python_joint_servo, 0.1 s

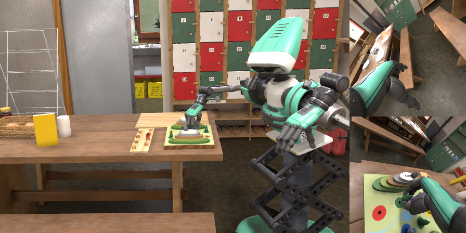R joints 135 116 -123 135 83 -56 -8, 404 -324 72, 5 2 -100, 86 50 5, 13, tips 15 33 124, 24 62 125, 6 61 125, -10 43 56, -22 42 51. L joints -27 71 85 105 88 -98 -4, 374 544 285, -1 0 -100, -100 0 1, 96, tips 15 12 123, 21 -106 124, 4 -106 125, -13 -107 122, -28 -104 102. Torso joints 152. Base. Camera 987 1407 693, -25 -92 -29, -96 27 -3
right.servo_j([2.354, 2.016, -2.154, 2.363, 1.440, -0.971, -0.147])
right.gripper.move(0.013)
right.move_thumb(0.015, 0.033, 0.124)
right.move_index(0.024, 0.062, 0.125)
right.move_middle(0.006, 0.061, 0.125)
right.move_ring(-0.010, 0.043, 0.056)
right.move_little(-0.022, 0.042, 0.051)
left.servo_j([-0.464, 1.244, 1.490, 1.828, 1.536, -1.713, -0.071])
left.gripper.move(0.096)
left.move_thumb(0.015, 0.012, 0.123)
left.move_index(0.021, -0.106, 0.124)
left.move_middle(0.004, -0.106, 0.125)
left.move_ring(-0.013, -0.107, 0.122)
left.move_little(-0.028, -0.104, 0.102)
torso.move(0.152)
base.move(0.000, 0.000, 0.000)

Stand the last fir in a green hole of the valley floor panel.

right.servo_j([2.347, 2.014, -2.159, 2.358, 1.437, -0.963, -0.151])
right.gripper.move(0.000)
right.move_thumb(0.015, 0.045, 0.121)
right.move_index(0.023, 0.057, 0.124)
right.move_middle(0.006, 0.054, 0.123)
right.move_ring(-0.011, 0.043, 0.055)
right.move_little(-0.021, 0.042, 0.051)
